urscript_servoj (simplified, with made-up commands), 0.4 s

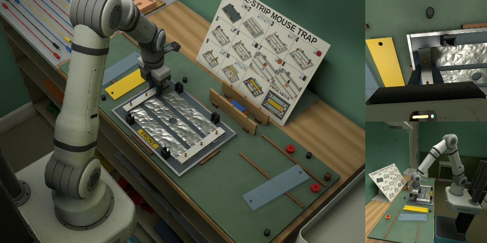R joints -28 28 116 0 36 26, 476 220 44, 0 0 -100, 4 -100 0, 25. Torso joints 486. Base. Camera -121 -663 1181, 39 49 -78, 77 -63 -1
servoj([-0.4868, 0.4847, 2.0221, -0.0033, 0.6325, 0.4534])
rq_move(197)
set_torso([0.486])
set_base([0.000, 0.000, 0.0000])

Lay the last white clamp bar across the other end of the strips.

servoj([-0.4864, 0.4854, 2.0217, -0.0022, 0.6318, 0.4527])
rq_move(167)
set_base([0.000, 0.000, -0.0001])
